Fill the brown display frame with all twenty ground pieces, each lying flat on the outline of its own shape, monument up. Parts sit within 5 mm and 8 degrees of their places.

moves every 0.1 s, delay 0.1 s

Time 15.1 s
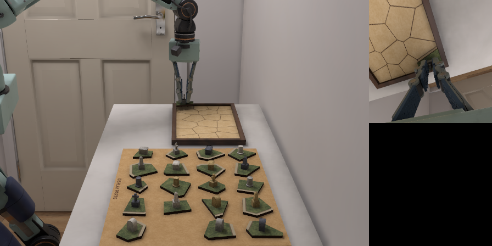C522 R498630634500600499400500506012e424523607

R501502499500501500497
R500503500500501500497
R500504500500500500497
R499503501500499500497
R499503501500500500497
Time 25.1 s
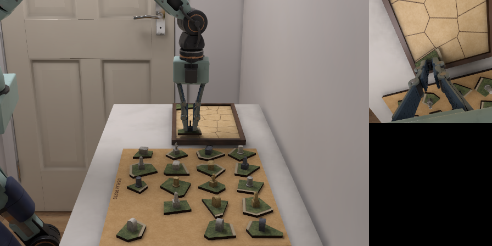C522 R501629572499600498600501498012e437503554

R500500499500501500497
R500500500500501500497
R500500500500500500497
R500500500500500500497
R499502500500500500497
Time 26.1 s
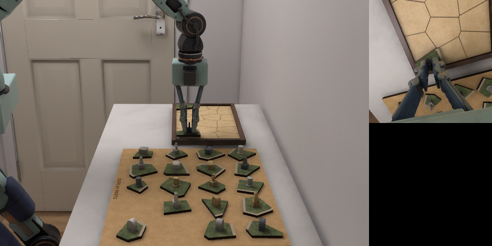C522 R501631572499600499600501498012e437504554

R499503499500500500497
R498503499500500500497
R499502499500500500497
R500502500
R500501500500500501497
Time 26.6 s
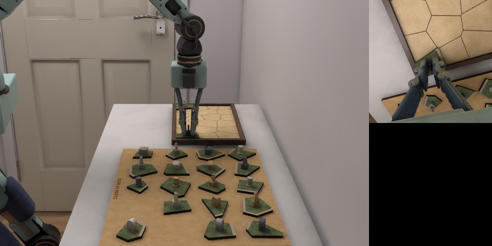C522 R500632572499600499600501498012e438504554

R500501500500500500497
R500500500500500500497
hold
hold
R500500500500500500510
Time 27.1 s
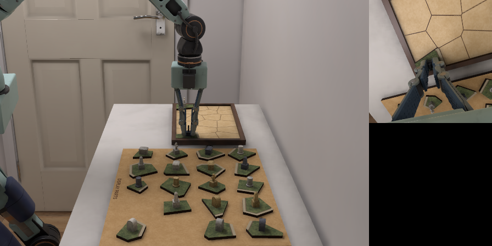C522 R500633572498600499600501498012e438505554

R500500500500500500508
hold
hold
hold
hold
R500498500
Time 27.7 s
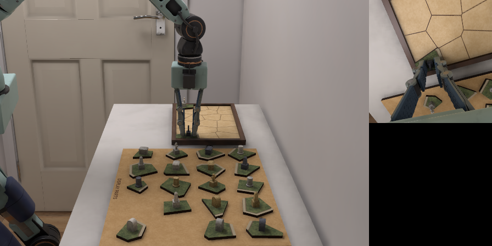C522 R500633572498600499600501498020e438505554

R500489500
R500478500
R499467499500501500500
R499464499500504500500
R498475495500513500500
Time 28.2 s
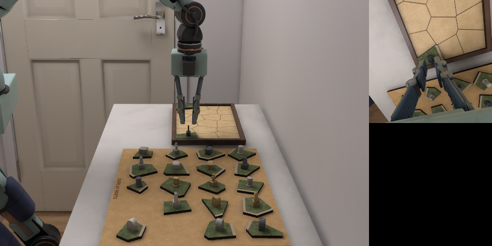C522 R500620571499600499600501495020e432498553

R498490491500523500500
R497499487500533501500
R497500485500541501500
R496500483500545500500
R495500482500546500500
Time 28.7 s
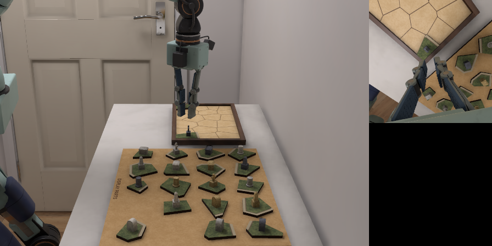C522 R498617564498600500578501437020e429495554

R495501482500547500500
R496501482499545500500
R495500482499546500500
R495499483500546500500e496498510
R495500483500546500500e497499510
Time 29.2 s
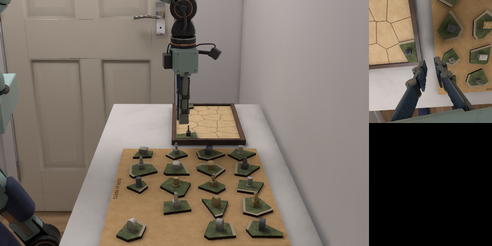C522 R495617555499600500501500400020e427494558

R496501483500545500500
R495501483499545500500
R495501483499545500500
R496503484500543500500
R496507485500539500500
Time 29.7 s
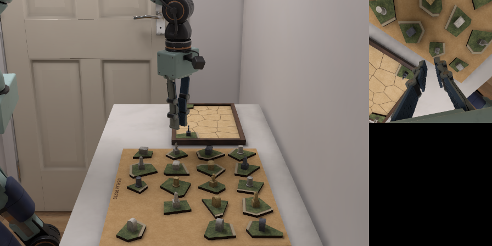C522 R493618546500600500426500433020e426494561

R497513489500528501500
R498516494500517500500
R500511497499508500500
R500504499
R500500500500500500500
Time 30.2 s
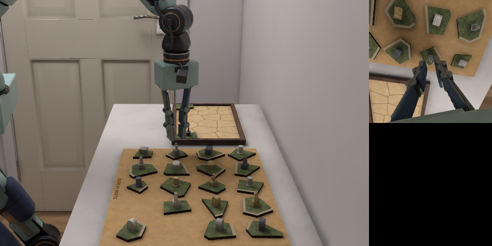C522 R492623542499600499409499458020e429497563

hold
R500500500500500500504
R500503499
R500507497500501500500
R500514498
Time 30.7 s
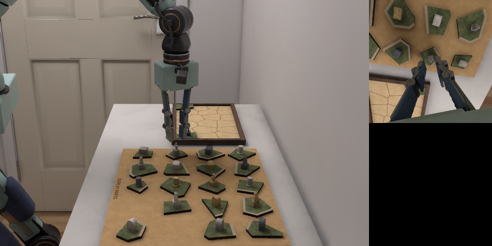C522 R492625542499600499409499458024e430497562

R500519500
R501518500
R500514500
R500508500
hold
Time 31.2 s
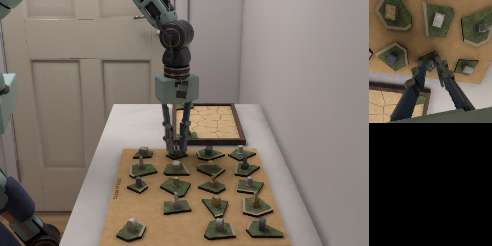C522 R492633542499600499409499458024e434501562

hold
hold
R500500500500500500485
hold
hold
hold
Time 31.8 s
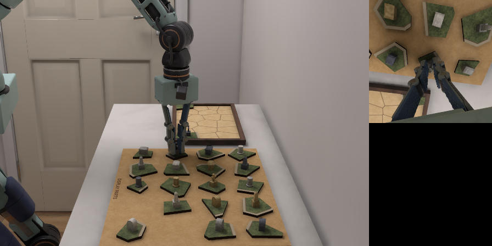C522 R492633542499600500409499458012e434501562

hold
R500500500500500500497
R500500500500500500497
R500500500500500500497
R500500500500500500497
R500500500500500500497
R500500500500500500497
R500500500500500500497
R500500500500500500497
R500500500500500500497
R500500500500500500497
R500500500500500500497
R500494501500499500497
R501484504500497500497
R502475512500491500497
R505469524500481500497
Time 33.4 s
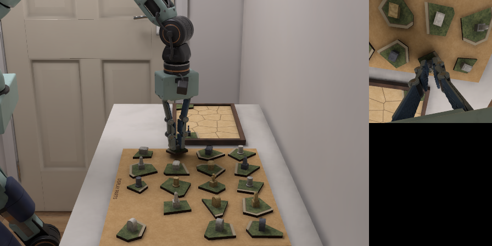C522 R493627544499600500412499453011e430498563

R507474538500470500500
R509487548500462500500
R511496555500457500500
R511500557501456501500
R511500557501456500500
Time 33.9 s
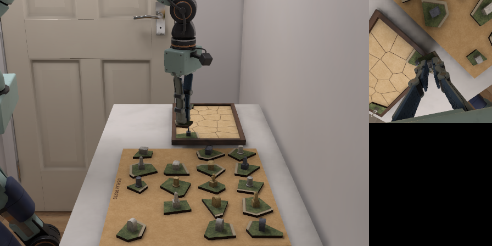C522 R497620566499600499456499410011e427496567

R511500556501455500500
R511500556501456500500
R511500556501456500500
R511500557501455500500
R511500556501456500500
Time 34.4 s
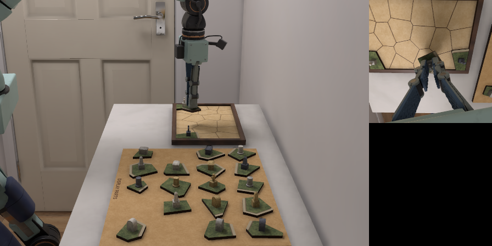C522 R503620596498600499537500407011e432503573

R511500556501456499500
R511500555501456499500
R510504553501458499500
R509513545500464499500
R507520535500472499500
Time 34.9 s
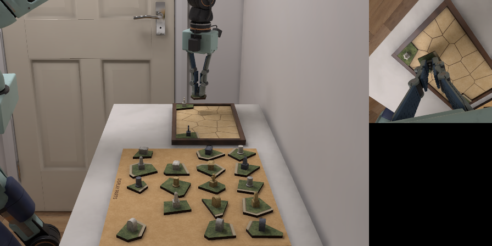C522 R509621626499600498593501462011e440518582

R504523521501483499500
R502518510501492500500
R501508503501497500500
R500502501
hold
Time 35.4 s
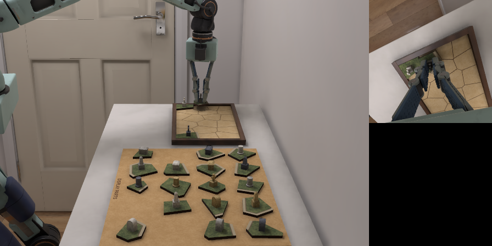C522 R511629634499600499599501485011e443531588

R500500499500500500497
R500502499500500500497
R501505500
R501507500500500500497
R500505500500500499497
R500503501
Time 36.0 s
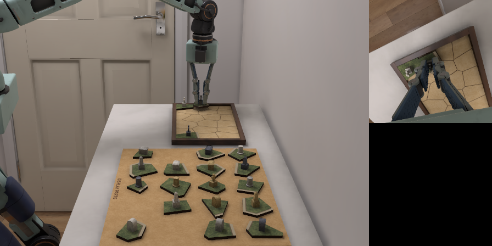C522 R511632634499600499599501485011e443531588

R499502502
R500503502500500500497
R500503501
hold
hold
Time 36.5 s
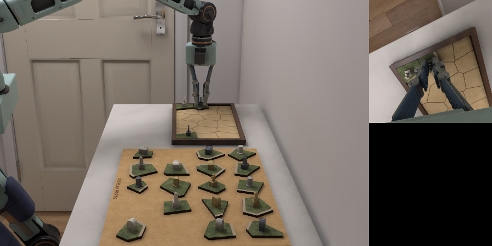C522 R511633634500600499599500485012e443532588

hold
R500500500500500501507
hold
R500500500500500500500
hold
R500500500
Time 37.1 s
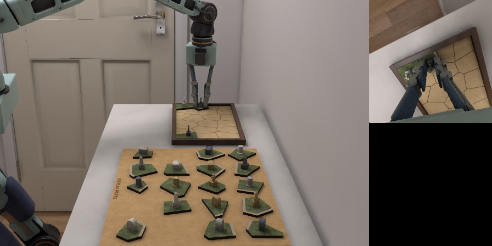C522 R511633635499600499599500485019e444532588

hold
R500494500
R500484499
R501474494500502500500
R502469484500506500500
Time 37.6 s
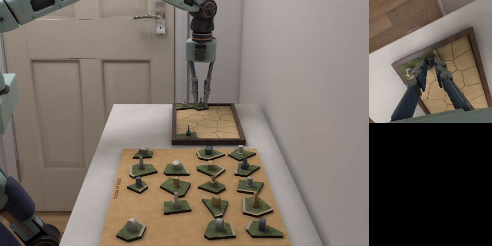C522 R511627634500600499599500484019e443529587

R505474469501512500500
R509487453501518500500
R511497441501523500500
R512500436501525500500
R512500434501525500500e499484472
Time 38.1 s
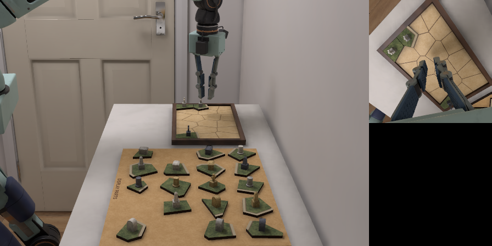C522 R515620612500600500589500455019e442518577

R512500432501526499500e499486474
R512500434501526499500e500489475
R512500432501526499500
R511500434501525499500
R512500432500526499500
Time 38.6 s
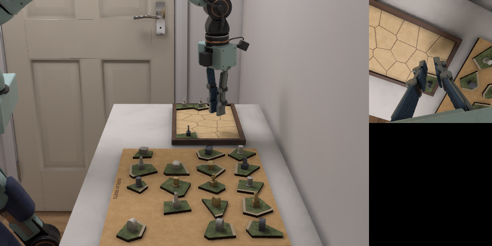C522 R522620572503600503554500416019e442510559

R511500433500526499500
R512501434500525499500
R512500432500526498500
R511500433500526498500
R511500433500526498500
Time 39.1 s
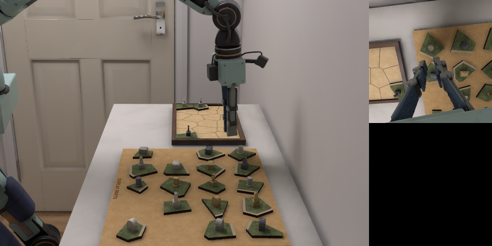C522 R527620539506600501513500401019e444512549

R512501434499526499500
R512501437499525499500
R510501441499523498500
R508504452499518498500
R506509468499512499500
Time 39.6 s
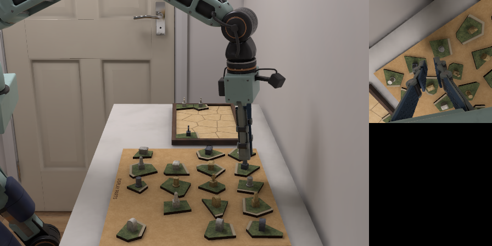C522 R532620505508600497468500405019e448520535

R504509483499507499500
R501505493
hold
hold
R500500501500500500500
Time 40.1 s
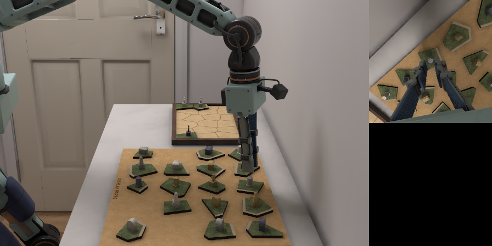C522 R534623499509599495459499409019e450525532

R501505500500500500505
R502513500
R501521499499499500500
R500522500
R500517500
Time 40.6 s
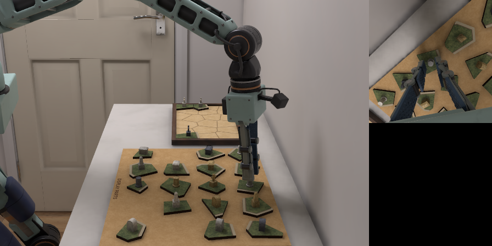C522 R534631499509599495460498408024e451529531

R501507500
R500502500
hold
hold
R500500500500500500485
hold
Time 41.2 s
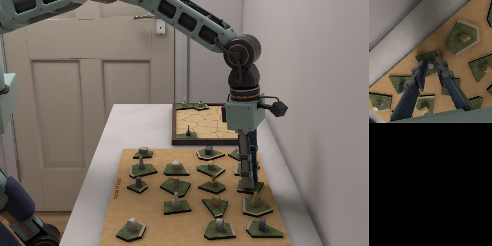C522 R534633499509599495460499408024e452530531

hold
hold
hold
hold
R500500500500500500496
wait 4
R499490503500501500500
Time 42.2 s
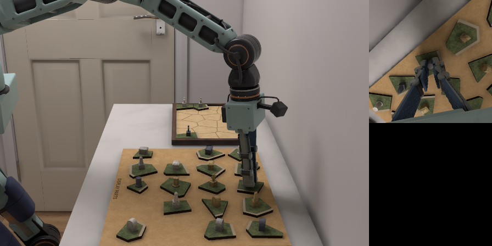C522 R534633499509599495460499408012e452530531

R498479508500503500500
R495470520500508500500
R491469533500514500500
R488478548500521500500
R485492557501525501500
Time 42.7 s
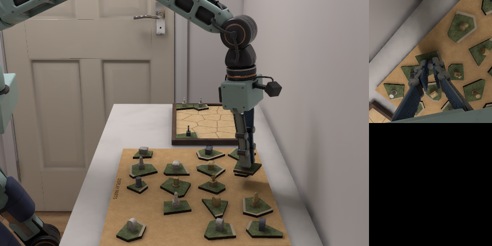C522 R532622507509599494449499414012e448520538

R485500562501526501500
R484500564500527501500e488490550
R483500564500528500500
R484500563500528500500
R484500562500527501500
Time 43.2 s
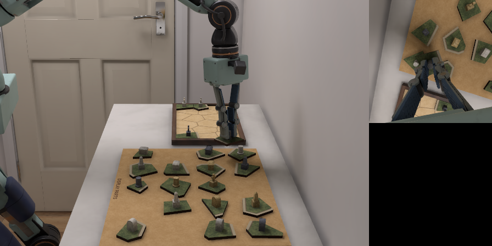C522 R523619543505599490412500453012e441512568

R484502560500526501500
R486510554500524500500
R488518545500520500500
R492522530501514501500
R496521516501507500500
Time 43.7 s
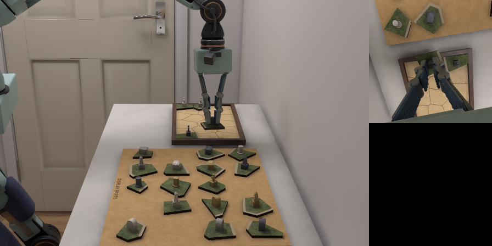C522 R516624571500599487400499494012e437517584

R499513506501503500500
R499505503
hold
hold
R500502499
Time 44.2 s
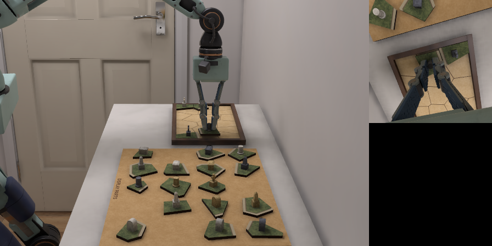C522 R515629574499599488400499498012e438518585

R500504499
R500505499
R500504500
R499503499
R499503499
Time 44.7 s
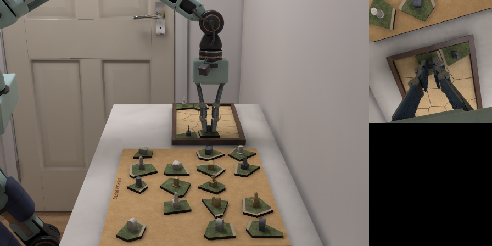C522 R515631574499599488400499498012e439519585

R499503499
hold
R500501500
hold
hold
hold
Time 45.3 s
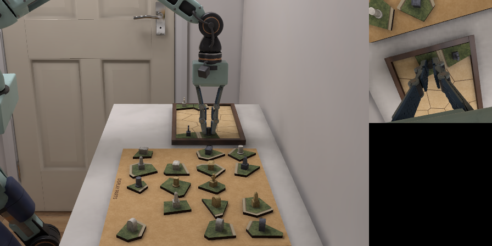C522 R515632573499599488400499498012e439519585

R500500500500501500510
R500500500500501500508
hold
hold
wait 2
R500494500
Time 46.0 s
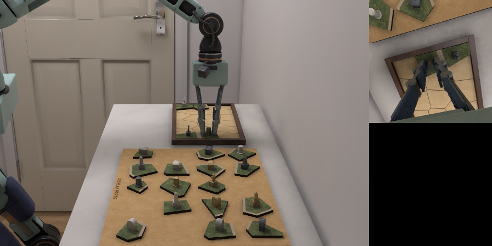C522 R515632573499599488400499499020e439520585

R500483500
R498473497500497500500
R495465492501492500500
R490470482503484500500
R484483469505473501500
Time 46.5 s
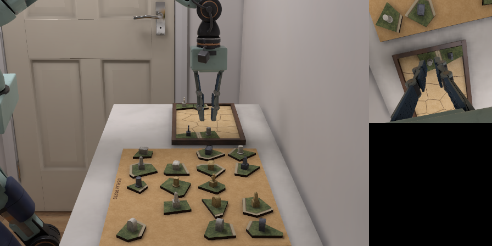C522 R512619570501600490401500486020e434509581

R478495458506464502500
R475499452507458503500
R474500450507455505500
R474500450506454506500
R474500451504454507500
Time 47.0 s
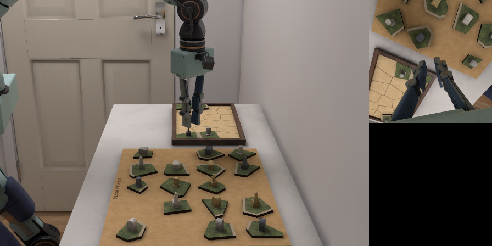C522 R499618545496600503438500421020e431497557

R474500451503454507500
R474501452502454508500
R474500452501454508500
R474500453499455508500
R473500452497454508500
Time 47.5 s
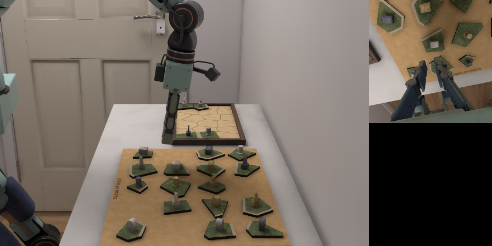C522 R484618519481598497519500402020e430496541

R475502456496456507500
R476504459495459507500
R480508467495467505500
R487513478497478503500e499499501
R493512489498487502500
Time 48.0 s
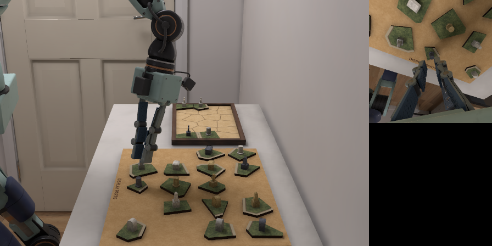C522 R473621500480595477575500434020e427494538

R497507496
hold
R500500500
hold
R500505500500500500504
R499513499
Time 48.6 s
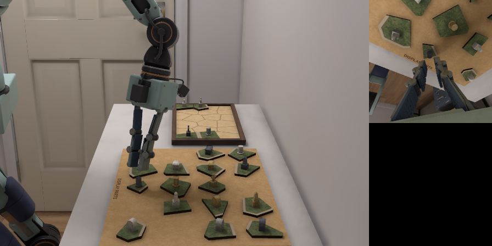C522 R472623499480595475579501438020e428495538

R499520498
R500522499
R500517500
R500508500
hold
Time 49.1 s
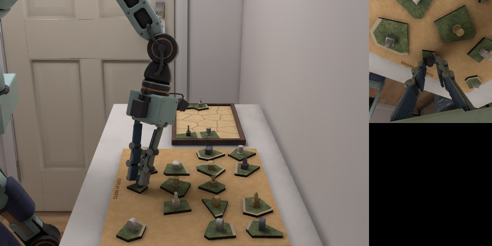C522 R472632498480595475579501438024e433499537

hold
hold
R500500500500500500485
hold
hold
hold
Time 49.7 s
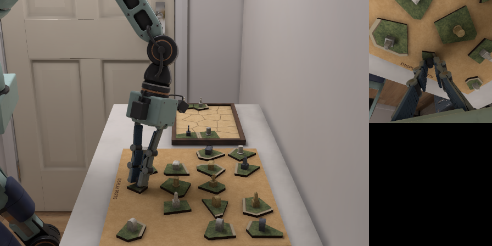C522 R472632498480595475579501438012e433499537

hold
R500500500500500500497
R500500500500500500497
R500500500500500500504
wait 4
R501489504500502500500
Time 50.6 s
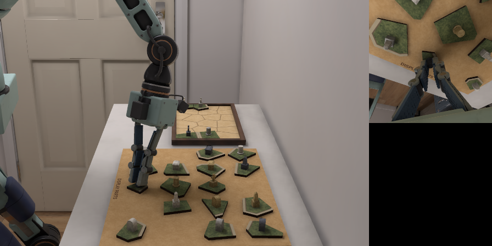C522 R472632498480595475579501438012e433499537

R503478509500505500500
R508470521500511500500
R514471535501518500500
R520481549501525500500
R522494558500530501500
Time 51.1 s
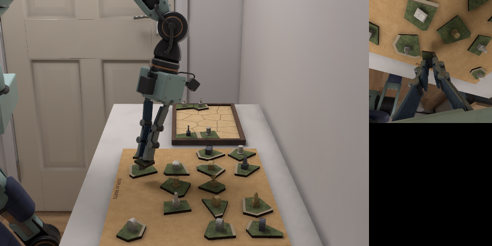C522 R478619513475595482559500420012e430496543

R523501562500532501500
R524501563501533500500
R523500562501533499500
R523500563501533500500
R523501563501533500500
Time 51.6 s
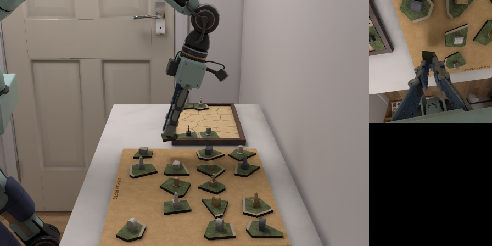C522 R491619546468595499503499400012e439506554

R523501561501533500500
R522500561501533499500
R523500563501533499500
R522500562500533499500
R523500562501534500500
